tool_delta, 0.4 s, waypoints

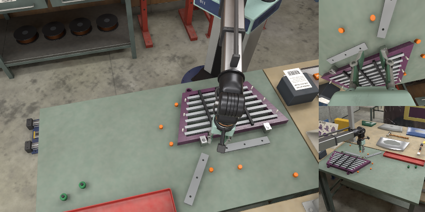R 208 876 452, 1 100 0, -98 1 18, 42. Base. Camera 965, -1 82 57, 100 1 0

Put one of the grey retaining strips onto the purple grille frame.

R612551518499501523499 B500500500
